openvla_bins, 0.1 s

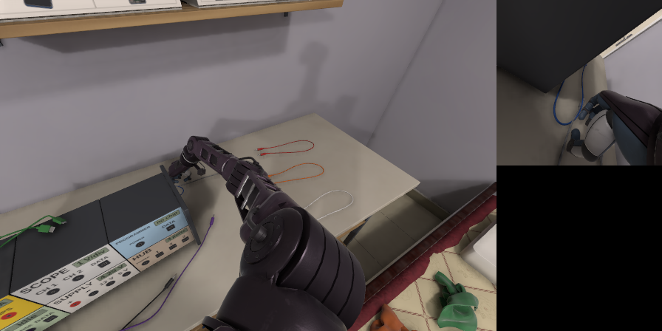R -264 64 796, -4 58 81, -96 19 -18, 9, tips 15 24 91, 15 55 92, 6 36 62, -8 34 55, -18 33 50. Base. Head -65 44. Camera 1439, 0 -71 -70

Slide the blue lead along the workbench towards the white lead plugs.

130 135 127 128 131 130 29 128 128 128 128 128 128 128 128 128 128 128 128 128 128 128 128 128 128 128 128
